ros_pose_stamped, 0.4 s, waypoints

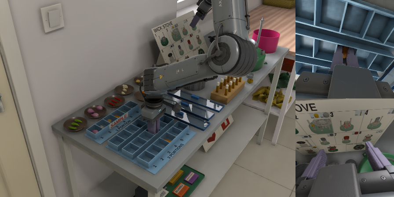R 349 -277 255, 48 -7 -87, 8 -99 12, 94. L 168 347 22, 0 0 -100, 7 -100 0, 13. Base. Camera -356 1075 739, 51 -67 -53, -80 -60 0
right_pose: {position: {x: 0.3493, y: -0.2773, z: 0.2554}, orientation: {x: 0.967, y: 0.053, z: 0.246, w: 0.051}}
right_gripper: {position: 0.0940}
left_pose: {position: {x: 0.1675, y: 0.3470, z: 0.0220}, orientation: {x: 0.999, y: 0.036, z: -0.001, w: 0.000}}
left_gripper: {position: 0.0134}
base: {forward: 0.0000, left: 0.0000, turn_left: 0.000}

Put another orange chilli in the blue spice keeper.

right_pose: {position: {x: 0.3495, y: -0.2773, z: 0.2556}, orientation: {x: 0.967, y: 0.054, z: 0.245, w: 0.052}}
left_pose: {position: {x: 0.1674, y: 0.3467, z: 0.0219}, orientation: {x: 0.999, y: 0.038, z: -0.001, w: 0.004}}
left_gripper: {position: 0.0163}
base: {forward: -0.0001, left: -0.0001, turn_left: 0.000}
